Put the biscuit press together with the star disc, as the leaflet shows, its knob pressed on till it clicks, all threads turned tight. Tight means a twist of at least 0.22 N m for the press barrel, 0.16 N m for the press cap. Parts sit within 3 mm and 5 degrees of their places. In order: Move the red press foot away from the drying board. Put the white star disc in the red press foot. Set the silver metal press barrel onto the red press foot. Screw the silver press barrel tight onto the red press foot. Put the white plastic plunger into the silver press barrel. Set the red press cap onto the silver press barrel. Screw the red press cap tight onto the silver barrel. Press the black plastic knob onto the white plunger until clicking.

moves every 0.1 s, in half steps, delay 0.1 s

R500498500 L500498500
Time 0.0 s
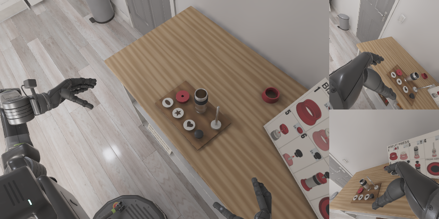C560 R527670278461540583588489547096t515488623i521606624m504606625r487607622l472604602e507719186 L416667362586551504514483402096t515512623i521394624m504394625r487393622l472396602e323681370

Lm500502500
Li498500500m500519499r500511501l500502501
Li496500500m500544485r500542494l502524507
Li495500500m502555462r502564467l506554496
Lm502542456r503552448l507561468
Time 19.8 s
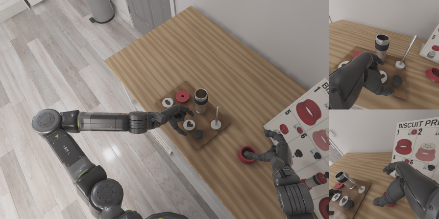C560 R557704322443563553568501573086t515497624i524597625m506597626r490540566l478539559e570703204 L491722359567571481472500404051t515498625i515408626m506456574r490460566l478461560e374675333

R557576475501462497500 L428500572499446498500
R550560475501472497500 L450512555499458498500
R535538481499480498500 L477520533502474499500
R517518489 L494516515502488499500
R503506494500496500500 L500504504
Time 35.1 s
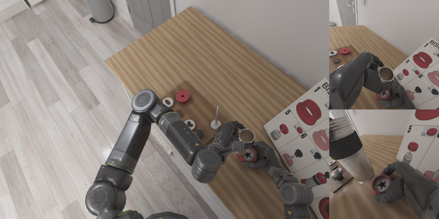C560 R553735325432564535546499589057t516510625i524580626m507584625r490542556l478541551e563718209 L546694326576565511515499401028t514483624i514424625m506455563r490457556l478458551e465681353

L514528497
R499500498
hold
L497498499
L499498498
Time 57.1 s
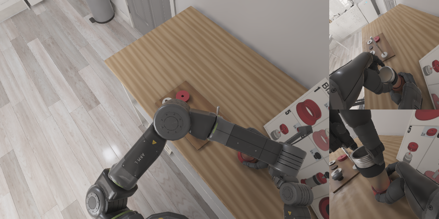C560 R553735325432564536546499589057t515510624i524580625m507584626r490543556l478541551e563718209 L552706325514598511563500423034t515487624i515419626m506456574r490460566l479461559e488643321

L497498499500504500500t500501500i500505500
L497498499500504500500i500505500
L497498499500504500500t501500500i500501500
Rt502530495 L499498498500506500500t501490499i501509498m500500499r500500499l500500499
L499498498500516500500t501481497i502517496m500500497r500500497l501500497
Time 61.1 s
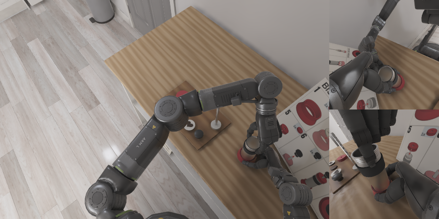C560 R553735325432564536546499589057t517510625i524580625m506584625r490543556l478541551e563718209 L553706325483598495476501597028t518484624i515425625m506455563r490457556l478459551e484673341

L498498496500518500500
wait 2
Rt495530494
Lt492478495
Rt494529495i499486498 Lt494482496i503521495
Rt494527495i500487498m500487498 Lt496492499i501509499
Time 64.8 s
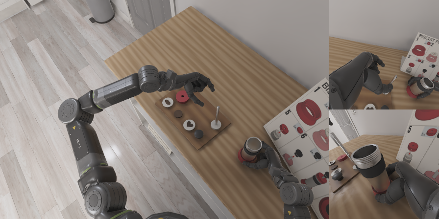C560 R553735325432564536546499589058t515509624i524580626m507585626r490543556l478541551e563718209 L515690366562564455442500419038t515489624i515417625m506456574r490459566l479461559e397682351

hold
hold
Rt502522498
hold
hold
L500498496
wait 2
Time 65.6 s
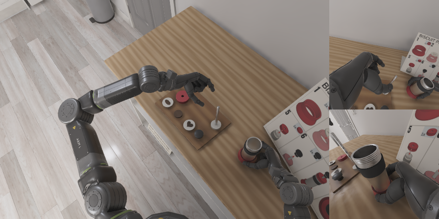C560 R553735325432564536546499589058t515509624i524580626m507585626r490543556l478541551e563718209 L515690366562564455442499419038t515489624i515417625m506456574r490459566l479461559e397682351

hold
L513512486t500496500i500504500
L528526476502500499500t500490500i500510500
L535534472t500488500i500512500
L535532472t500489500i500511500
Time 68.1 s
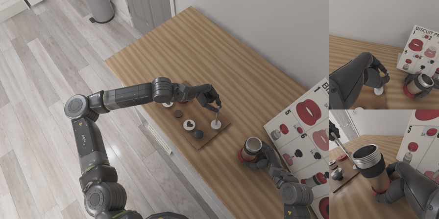C560 R554735325432564536546499589058t515509624i524580626m507584626r490543556l478541551e563718209 L524699359561564453439500421000t515464624i516444625m506456572r491460564l479461558e402681353

Lt500491498m500500497r500500497l501500498
Lm500500497r500500497l500500498
hold
L498488496500496500500m500500497r500500497l500500498
Rt503522498 L500476496500492500500
L502456492t501492497m500500497r499499498l500499498
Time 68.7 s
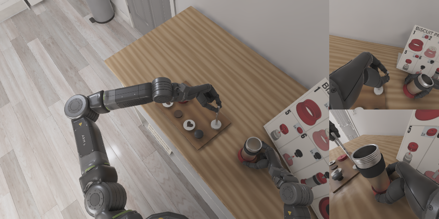C560 R554735325432564536546499589058t515509624i524580626m507584626r490543556l478541551e563718209 L524699359561564454440500420000t515464624i517444626m506456568r491460560l479460554e402681353

L507440487
Re500500504 L513420479m500500497r499499499l500499498e522472506
L520406471
L530400459m500499498r500499499l500499499
L538404449
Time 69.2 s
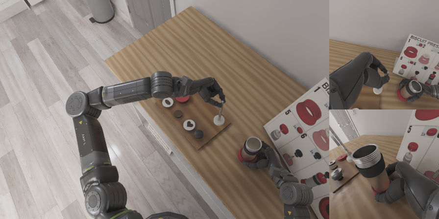C560 R554735325432564536546499589058t516509625i524580626m507584626r490543556l478541551e563718209 L527683356562564455442500419000t515464624i517444626m506456563r490459557l478459551e407676354

L548418437
L553432427t502491498r500498499e564444501
L561450421
Rt501522497m499489498 L561464421
L556478423
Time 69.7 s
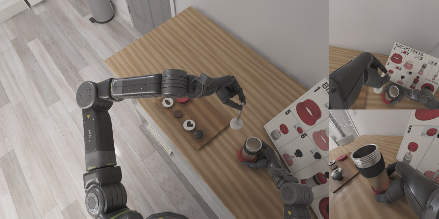C560 R554735325432564536546499589058t516509625i524580626m507584626r490543556l478541551e563718209 L541663338562565455442500419000t515464624i517444626m506455563r490457556l478458551e427661355

L547490435
L534500454e539478492
L521506468e522486495
L511506483
L504506491
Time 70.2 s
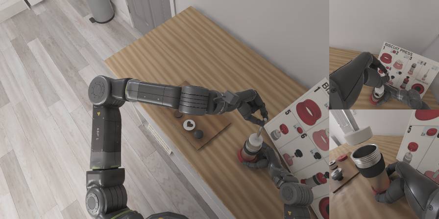C560 R553735325432564536546499589058t516509624i524580626m506584625r490543556l478541551e563718209 L551662326562564455442500419000t515464624i517444626m506455563r490457556l478458551e436656354

hold
hold
hold
Rt500522497 L498498496
L498500496
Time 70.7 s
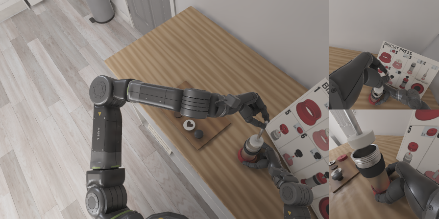C560 R553735325432564536546499589058t516509624i524580626m506584625r490543556l478541551e563718209 L551663326562564455442500419000t515464624i517444626m506455563r490457556l478458551e436656354

hold
L498502496
L498502496
L498504496
L498504496
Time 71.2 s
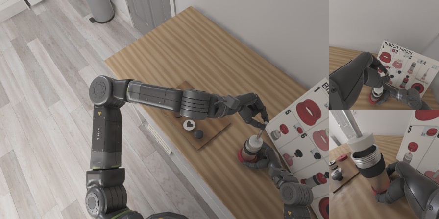C560 R553735325432564536546499589058t516509624i524580626m506584625r490543556l478541551e563718209 L551664325562564455442500419000t515464624i517444626m506455563r490457556l478458551e436656354

L498506496
L498506496
L498506496
L499504498
L499504498
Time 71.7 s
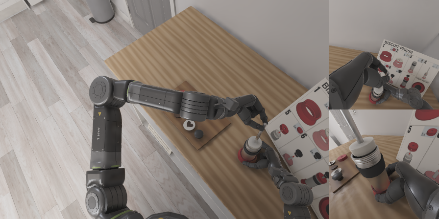C560 R553735325432564536546499589058t516509624i524580626m506584625r490543556l478541551e563718209 L551666325562564455442500419000t515464624i517444626m506455563r490457556l478458551e435657355

hold
hold
hold
L501518497
L502538499
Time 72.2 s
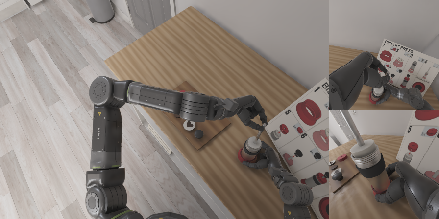C560 R553735325432564536546499589058t516509624i524580626m506584625r490543556l478541551e563718209 L550667325562564455442500419000t515464624i517444626m506455563r490457556l478458551e435658355

L503558501
L502566499e493524508
L501574497e495524507
L501574497
L499568498
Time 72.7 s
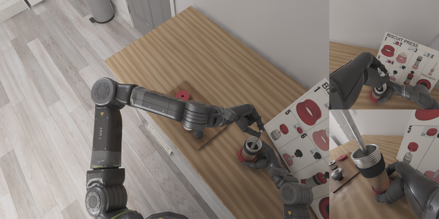C560 R553735325432564536546499589058t516509624i524580626m506584625r490543556l478541551e563718209 L551684326562564455442500419000t515464625i517444626m506455563r490457556l478458551e434665357

L498558496
L498544496
L500532496
L501516497
hold
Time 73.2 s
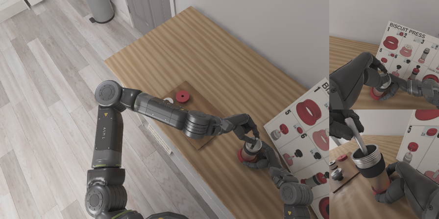C560 R553735325432564536546499589058t516509624i524580626m506584625r490543556l478541551e563718209 L551696326562564455442500419000t515464625i517444626m506455563r490457556l478458551e434670358

hold
hold
L499496498500498500500t501496499i500505499
Lt501500500i500501500
L498496496500498500500t500501500i500499500
L498498496500496500500t500502500i500499500
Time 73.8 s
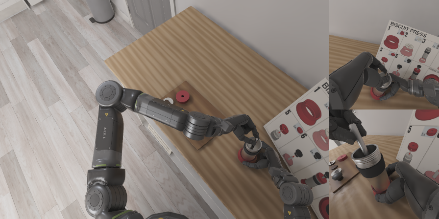C560 R553735325432564536546499589058t516509624i524580626m506584625r490543556l478541551e563718209 L551697326563564456442500418001t515465625i516443626m506455563r490457556l478458551e434670358

Lt500502500i500498500
Lt500503500i500497500
L501498497500498500500t500507499i499491499m500501504r500501504l501502502
L497496499t500512499i499486499l501503503
L481482511502502499500t500516500i499483500m500501508r500502507l500502505
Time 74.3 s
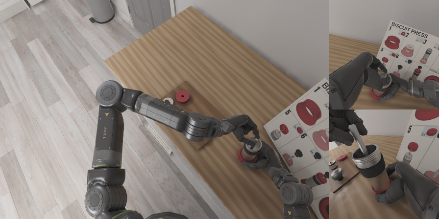C560 R553735325432564536546499589058t516509624i524580626m506584625r490543556l478541551e563718209 L551697326564564457444500417009t515471624i516437626m506456565r490458558l479459552e435670358

L463470527502504499500t500518500i499482500m500500505e446494498
L440474549500502500500t500518500i500483500m500500506r500499503l500500503
L427492566501496502500t500518500i500482500m500500504r500500502
L419508577502490504500t500514500i500486500r500500502l501500502
L420518578502488504500t500508500r500501502
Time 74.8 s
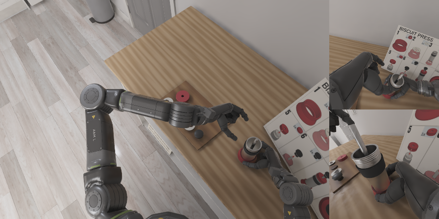C560 R553735325432564536546499589058t516509624i524580626m506584625r490543556l478541551e563718209 L536694340564565459446500416053t515500624i515407626m506456573r490459564l478461557e415674357

L422524577502488504500m500500501l500500502
L423528576502488504500r500501501
L426530577502488504500l500500501
L426534577501488502500
Rt499522497m500489498 L426534577501488502500
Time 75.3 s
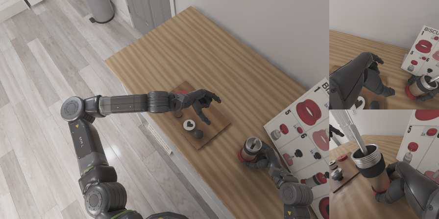C560 R553735325432564536546499589058t516509624i524580626m506584625r490543556l478541551e563718209 L518701358566567466454500411057t515503624i515404626m506456574r490460566l478461559e399682352

L426536577502488504500
L426536577502488504500e449526466
L427536575502488504500e457528467
L428538576502486504500e462524468
L430538575502486504500e470516475
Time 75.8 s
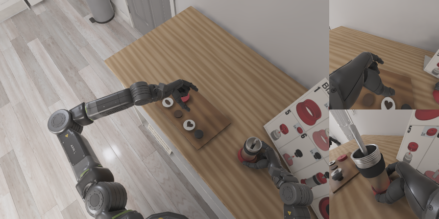C560 R553735325432564536546499589058t515509624i524580626m507584625r490543556l478541551e564719209 L499711379568569474464500407057t515503624i515404626m506456574r490460566l478461559e385689343

L431540574502488504500e474512478
L437542569502488504500e481512483
L458538548501490502500
L477534529
Rt501522498 L492520511
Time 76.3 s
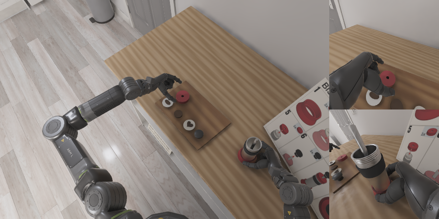C560 R553735325432564536546499589057t515509624i524580626m507584625r490543556l478541551e563718209 L485722396569570481473500404057t515503624i515404626m506456574r490460566l478461559e379692338

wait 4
L501496497
hold
L501496497
L501496497
hold
hold
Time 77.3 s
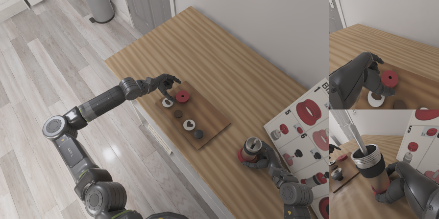C560 R553735325432564536546499589058t515509624i524580626m507584625r490543556l478541551e563718209 L484724397568570481474500404057t515503624i515404626m506456574r490460566l478461559e379692338

L509512495t500495500i500504500
L517528493
L521538493t500495500
L521536493t500498500
L517530493t500494500i500506500m500500498r500500498l500500499
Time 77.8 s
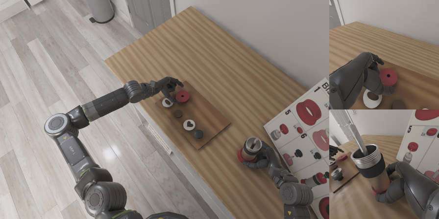C560 R553735325432564536546499589058t515509625i524580626m507584625r490543556l478541551e563718209 L488730396568570481473500404050t515498624i515408626m506456574r490460566l478461559e380691340

L512524493t500499500i500499500m500500499r499500500l501500500
L507510496t500495500i500504500m500500499r500500499l500500499
L503502496t500503500i500498500m500500501r500500501l500500501
hold
hold
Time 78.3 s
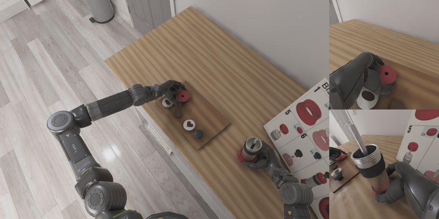C560 R553735325432564536546499589058t515509625i524580626m507584625r490543556l478541551e563718209 L490734395568570481473500404046t515495625i515411626m506456574r490460566l478461559e383690342

hold
hold
L499498498501498502500t500498500i500501500
Lt500496500i500503500
L499498498500496500500t500496500
Lt500496500i500503500
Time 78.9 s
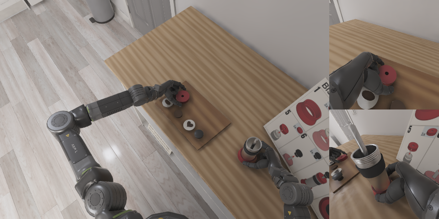C560 R553735325432564536546499589058t515509625i524580626m507584625r490543556l478541551e563718209 L490734396568571482475500403045t515494624i515412626m506456574r490460566l478461560e383690342

L499496498500498500500t500496500i500503500
L501496497500498500500t500496500
L501496497500496500500t500496500i500503500
Lt500496500i500503500
L499498498500498500500i500503500
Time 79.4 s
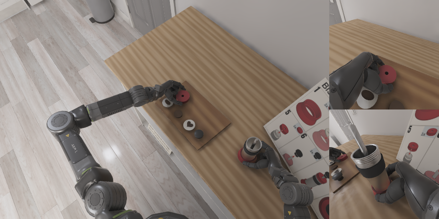C560 R553735325432564536546499589058t515509625i524580626m507584625r490543556l478541551e563718209 L490734396569571484477500403039t515490624i515415626m506456574r490460566l478461560e382690342

L499498498500498500500i500502500
L500498496500496500500t500490499i500510499m500500498r500499498l501500498
L500496496t501482498i501517498m500500497r500500497
Rt502522497m499489499 L501492497t501481498i501519498m500500497l501499497
L501484497t501478497i502521498m500500497r500500497
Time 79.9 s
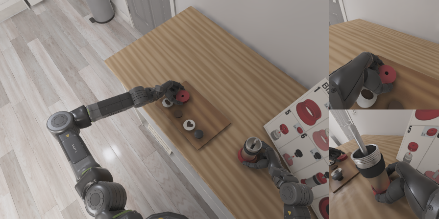C560 R553735325432564536546499589058t515509625i524580626m507584625r490543556l478541551e563718209 L490734395569571485480499402036t515488624i515417625m506456572r490460564l479461558e382690342

L508470489502504499500i502521497m500500497r500500497l501500497
L517456477500508500500m500500497r500500497l500500498
L537446455500502500500m500500497r500500497l500500498
L556442432500494500500m500500497r500500497l500500498
L567442419500488500500
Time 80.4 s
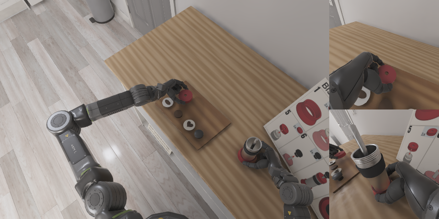C560 R553735325432564536546499589058t516509624i524580626m507585625r490543556l478541551e563718209 L497724388569571485479500402036t515488625i515417625m506456567r490460559l479460554e384689343

L570446416500486500500m500500497r500499498l500499498
L572448415500486500500
L572448415500486500500
L572448415500486500500m500499498r499499499l500499499e588454543
Re498494501 L570450416500486500500e600442536
